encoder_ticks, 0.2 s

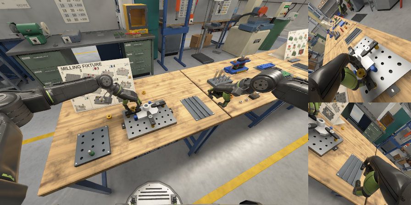R joints 100 76 -102 107 87 -50 8, 491 -332 166, 0 0 -100, 91 42 1, 21, tips 16 21 106, 17 72 108, 6 44 74, -10 40 66, -21 39 60. L joints 87 41 -98 86 113 -51 -44, 518 118 91, 0 1 -100, -20 98 1, 33, tips 15 -23 124, 24 -70 125, 7 -72 125, -10 -42 59, -22 -41 53. Torso joints 462. Base. Head -1 46. Camera 103 -2 571, 69 -1 -72, -2 -100 0
3190,2909,889,3261,3042,1475,2135,21,16,21,106,17,72,108,6,44,74,-10,40,66,-21,39,60,3034,2513,932,3023,3332,1471,1545,33,15,-23,124,24,-70,125,7,-72,125,-10,-42,59,-22,-41,53,462,0,0,2048,2036,2572

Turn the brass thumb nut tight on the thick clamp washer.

3191,2908,890,3260,3042,1472,2135,21,17,22,107,17,72,108,6,44,74,-10,40,66,-21,39,60,3089,2540,851,3119,3183,1589,1864,33,15,-22,124,24,-71,125,7,-72,125,-11,-43,62,-21,-39,58,460,0,0,2048,2036,2572
